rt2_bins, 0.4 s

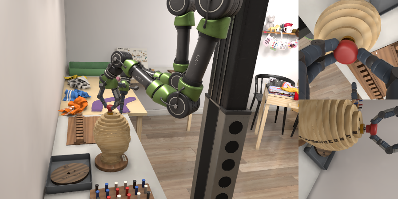R 366 -237 285, 24 90 -36, 9 35 93, 126, tips 0 -103 127, 12 102 129, -12 102 129. L 416 -96 308, -6 2 -100, 88 -46 -6, 24, tips 0 19 144, 12 -21 146, -12 -22 146. Base. Camera 414 1035 740, -15 -93 -33, -99 14 7

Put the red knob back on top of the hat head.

0 128 128 128 128 128 128 0 128 128 128 128 128 128 128 128 128 128 128 128 128 128 128 181 128 152 136 128 105 135 128 104 136 128 128 128
